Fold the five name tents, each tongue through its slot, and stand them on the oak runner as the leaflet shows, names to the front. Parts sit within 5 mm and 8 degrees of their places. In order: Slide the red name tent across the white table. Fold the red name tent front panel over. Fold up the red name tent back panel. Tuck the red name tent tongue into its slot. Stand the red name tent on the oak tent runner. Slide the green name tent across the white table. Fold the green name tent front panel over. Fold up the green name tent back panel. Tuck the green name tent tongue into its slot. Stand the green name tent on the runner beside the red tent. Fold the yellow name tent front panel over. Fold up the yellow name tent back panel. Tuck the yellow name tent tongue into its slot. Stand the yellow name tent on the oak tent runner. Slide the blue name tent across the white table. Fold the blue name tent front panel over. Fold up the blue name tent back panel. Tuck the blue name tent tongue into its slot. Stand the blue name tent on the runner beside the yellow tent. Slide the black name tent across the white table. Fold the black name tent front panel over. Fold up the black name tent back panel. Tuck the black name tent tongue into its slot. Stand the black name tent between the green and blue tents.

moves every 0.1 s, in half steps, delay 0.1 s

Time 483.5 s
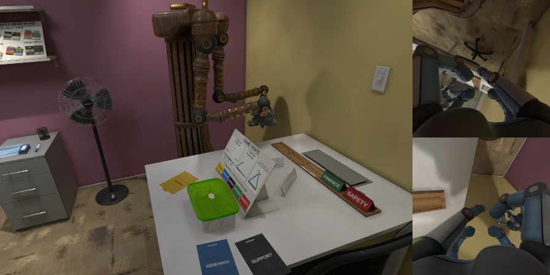C525 R593676653513581557518441579015t500500678i534500632m500534632r466500632e481639624 L610691725486575435524566571015t500500679i534500632m500466632r466500632e518640741

B464481479
B458478476
B454476473
B449474470
B445472468
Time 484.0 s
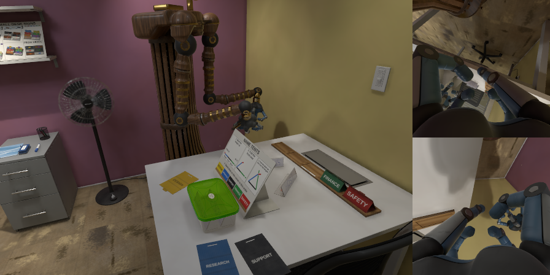C525 R562676637519581556526441577015t500500678i534500632m500534632r466500632e448639619 L586691707480575437531566569015t500500679i534500632m500466632r466500632e497640732

B442471466
B440470465
B439469464
B439469464
B439470465
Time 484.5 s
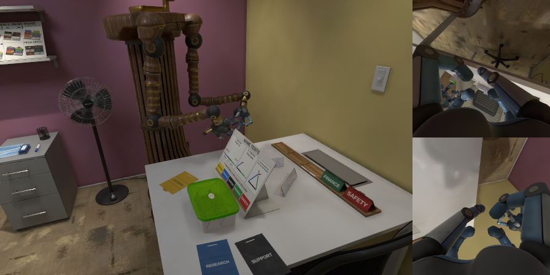C525 R517676620526581553536441572015t500500678i534500632m500534632r466500632e402639618 L550691686472575441540565564015t500500679i534500632m500466632r466500632e466640723

B441470466
B443471467
B447473468
B451475471
B456477474
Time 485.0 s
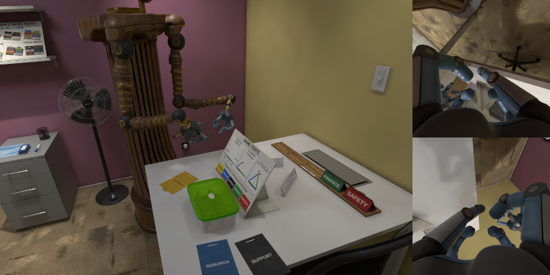C525 R478676611532581550544441568015t500500678i534500632m500534632r466500632e368639621 L518691672465575444547565559015t500500679i534500632m500466632r466500632e442640719

B461480477
B468483481
B474487485
B481490489
B488494493
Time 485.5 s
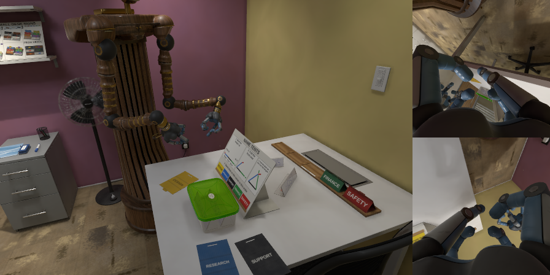C525 R450676607536581547549441564015t500500678i534500632m500534632r466500632e338639627 L495691665461575447552565555015t500500679i534500632m500466632r466500632e420640718

B495497497
B498492495
B496479488
B493464481
B490453475
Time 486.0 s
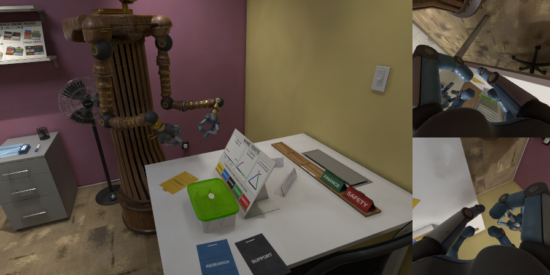C525 R441676600537581545552442562015t500500678i534500632m500534632r466500632e328639623 L488691656458575448553566553015t500500679i534500632m500466632r466500632e414640711

B487447471
B486446470
B488449472
B490457476
B493468482
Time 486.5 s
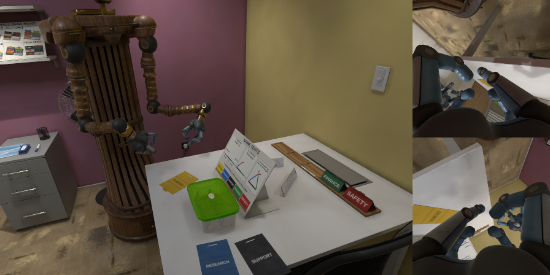C525 R406676575543580541558441556015t500500678i534500632m500534632r466500632e298639611 L459690626454576453559565547015t500500679i534500632m500466632r466500632e393640689

B496482489
hold
hold
hold
hold
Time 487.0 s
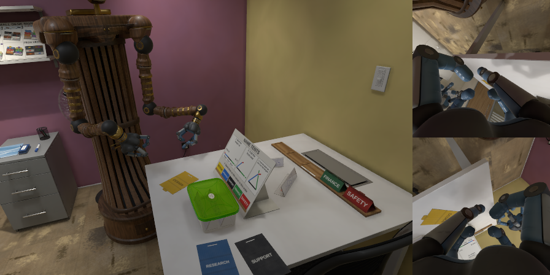C525 R402676572543581540559441555015t500500678i534500632m500534632r466500632e293639609 L456691622453575454560566546015t500500679i534500632m500466632r466500632e390640686

hold
hold
hold
hold
hold
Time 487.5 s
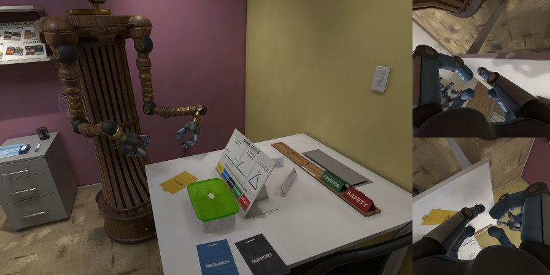C525 R401676571543581540559441555015t500500678i534500632m500534632r466500632e293639609 L455691621453575454560565546015t500500679i534500632m500466632r466500632e390640686

hold
hold
Le504500508
hold
Le504500511
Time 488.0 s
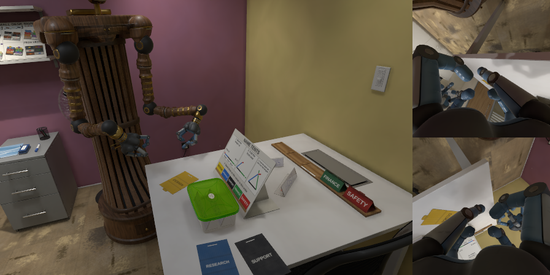C525 R401676571543581540559441555015t500500678i534500632m500534632r466500632e293639609 L455691621453575454560566546015t500500679i534500632m500466632r466500632e390640687

hold
Le505500509
hold
Le505500509
hold
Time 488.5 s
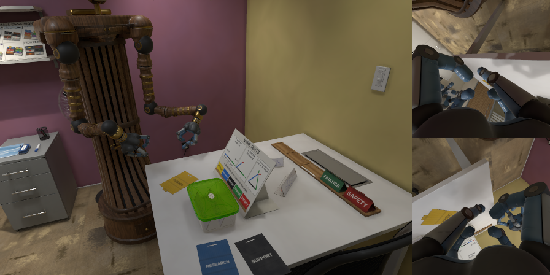C525 R401676571543581540559441555015t500500678i534500632m500534632r466500632e293639609 L456691621453575454560566546015t500500679i534500632m500466632r466500632e391640690

Le505500509
R498498499
R517498465 L495500473499484504500
R543500419500498500500 L491500437499462512500
R556500394 L488502422499450514500
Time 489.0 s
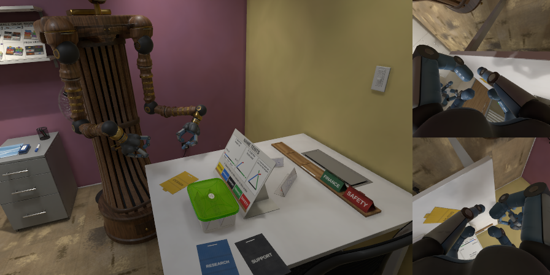C525 R406676563543581541559441555015t500500678i534500632m500534632r466500632e302640604 L455691614456573448550568553015t500500679i534500632m500466632r466500632e390640691

R556498394 L485500422499446514500
R551498400 L484498424499446514500
R550498404 L483498425496448515500
R548510408497502500500 L480498425496448515500
R547530412 L481498424497446513500
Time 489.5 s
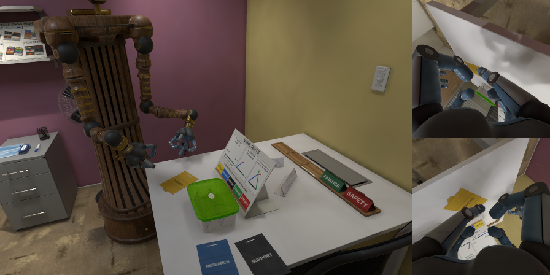C525 R421677534543580542558440555015t500500678i534500632m500534632r466500632e328637586 L451691592476568431509572569015t500500679i534500632m500466632r466500632e380639695

R531556438 L482500422497446513500e468492518
R513580474 L484500424497446513500e478494518
R501584496 L483498425497446513500
R496574502 L481498424497448513500
R495548503 L481498427497450513500
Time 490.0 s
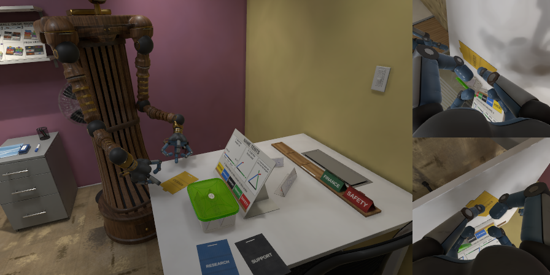C525 R425697526543580542558440555015t500500678i534500632m500534632r466500632e334635580 L447692570502567426465570562015t500500679i534500632m500466632r466500632e373637698

R498518503 L484498434499454512500
L484498436499458512500
L484500436497458510500
L483504438498458509500
L486524453499468507500
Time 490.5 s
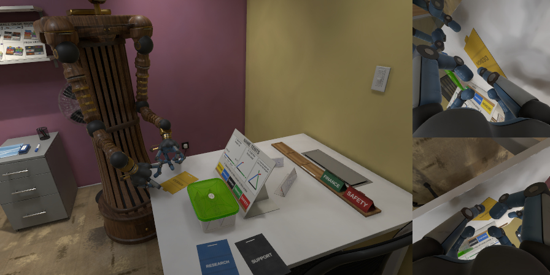C525 R425699526543581541559441555015t500500678i534500632m500534632r466500632e333635581 L444693552524568431435564541015t500500679i534500632m500466632r466500632e373638690

L493548474499482504500
L497542490497492500500
hold
hold
L499498502500500500500
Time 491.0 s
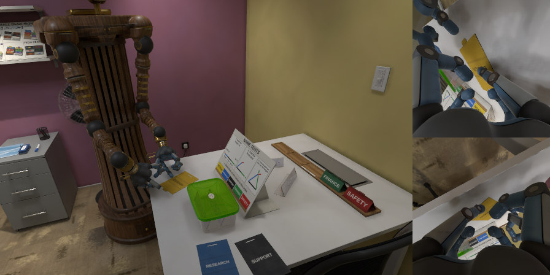C525 R425699526543581541559441555015t500500678i534500632m500534632r466500632e333635581 L443700549529568433431564534015t500500679i534500632m500466632r466500632e375638688

hold
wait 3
L500498503
hold
hold
R504514508 L499518502
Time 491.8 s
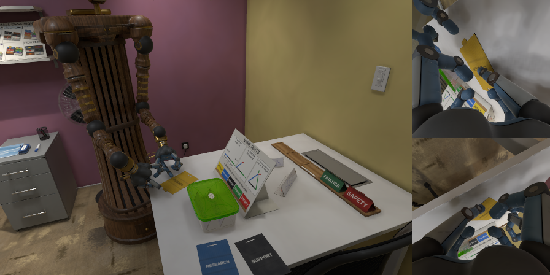C525 R425699526543581541559441555015t500500678i534500632m500534632r466500632e333635581 L443700549529568433431563534015t500500679i534500632m500466632r466500632e375638688

R507528513 L499534502500498500500
R509526515 L499526502
R509518512 L498510503
R509510512 L498506503t500502501
R509504512t500500501
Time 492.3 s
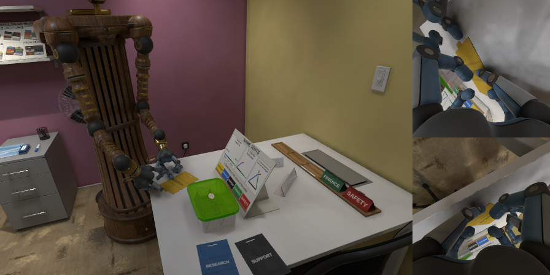C525 R427705529543581541559441555012t500502677i534500632m500534632r466500632e334635582 L443705549530568433431564534009t500495676i534500632m500466632r466500632e375638687

R510502513t500499501
R512500514t500496502 Lt500505502
R509494512t500495503 Lt500506503
R505488509t500495503 Lt500508504
R504486508t500496502 Lt500509505
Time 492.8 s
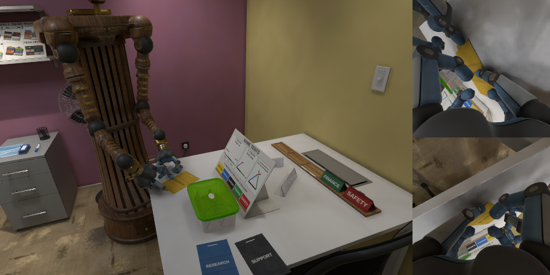C525 R430704531543581540559441555015t500499679i534500632m500534632r466500632e334635582 L443705549530568433431564534009t500495675i534500632m500466632r466500632e375638687

R505488507500498500500t500498501 Lt500510505
R503486505500496500500 Lt500510505
R503482505500494500500t500503499
R505480507500492500500t500504498 Lt500511506
R508478506500490500500t500504498
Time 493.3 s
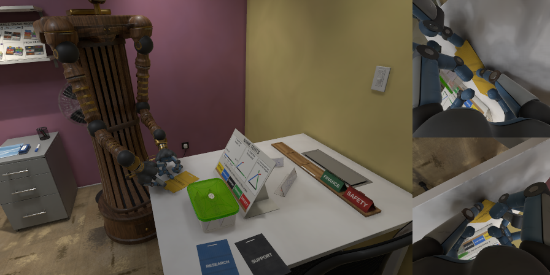C525 R430700532541581542557442558020t500494682i534500632m500534632r466500632e335635582 L443705549530568433431564534011t500496676i534500632m500466632r466500632e375638687

R508476509500490500500t500504498 Lt500511507
R510476510501492498500t500507496 L496504502t500512507
R510478510501492498500t500503498 L496502502t500513507
R508482509500492500500 L496502502t500512506
R497492498500492500500 L496502502t500513506
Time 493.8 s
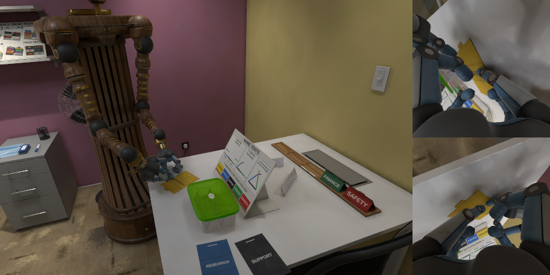C525 R433695534538581545552441562014t500501678i534500632m500534632r466500632e337634581 L443704549530568433431564533013t500498678i534500632m500466632r466500632e375638688

R484506485500492500500 L496502502
R477522474500492500500 Lt500512506
R477534471500492500500
R492538484500492500500 Lt500511505
R509534502499492502500 Lt500513506
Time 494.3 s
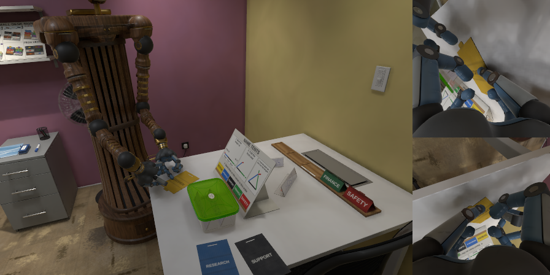C525 R429701529534580549546441566014t500501678i534500632m500534632r466500632e340632576 L443704549530568433431564533015t500500679i534500632m500466632r466500632e375638688

R511518506499496502500 Lt500512505
hold
hold
hold
R499464502500508500500 L496472502t500510505
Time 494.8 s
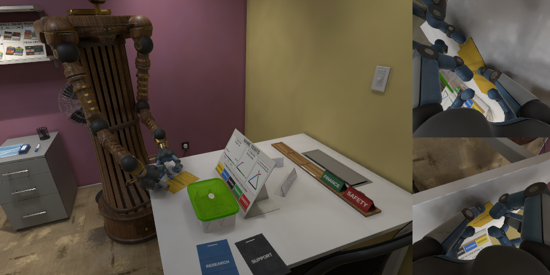C525 R430704529533581549545441567014t500501678i534500632m500534632r466500632e341631575 L444704549530568433431564533016t500501679i534500632m500466632r466500632e375638688

R500428503500514500500 L496438502
R498414503498516499500 L499420502500500503500t500499500
R495418503500518500500 L499420502t500492496
R484428498500518500500 L502430504t500491496
R475444490501516498500 L504448508
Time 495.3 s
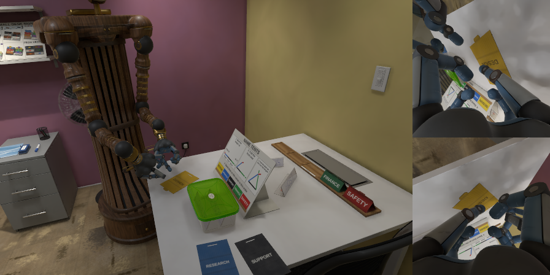C525 R429683529540582542556442560014t500500678i534500632m500534632r466500632e335634581 L443685549529569433430563534017t500503680i534500632m500466632r466500632e374638689

R479490491503510500500 L502494507
R488538496503504500500 L499538504
R496560499 L500558503
R499562502 L499560502
R500558503 L498558503
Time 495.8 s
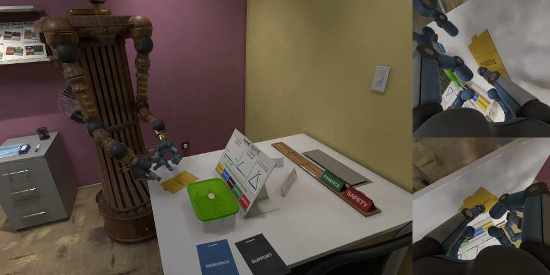C525 R426692527542581541558441556014t500500678i534500632m500534632r466500632e333635581 L443694550529569433430562534015t500500679i534500632m500466632r466500632e374638689

R499554502 L498552503
R499532502 L499530502
L499508502
R499498502
hold
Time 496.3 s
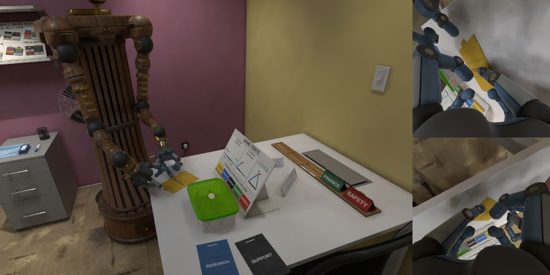C525 R426700527543581541558441556014t500500678i534500632m500534632r466500632e333635581 L443701550529569433430563534015t500501679i534500632m500466632r466500632e375638689

R499500502 L500500503
R497506500 L500502503
R496510502499500502500 L499506502500500497500
R501514506 L499516502
R507516511 L499524502
